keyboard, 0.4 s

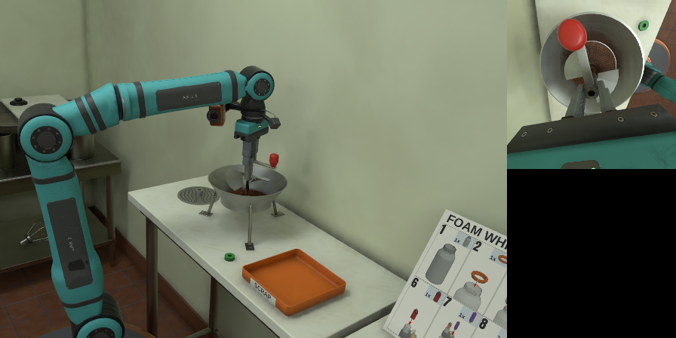R 27 512 1349, 0 100 1, -53 0 -85, 24. Camera 725, 3 37 93, 100 -7 0

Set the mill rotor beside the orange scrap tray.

> d5 r73 s4 x11
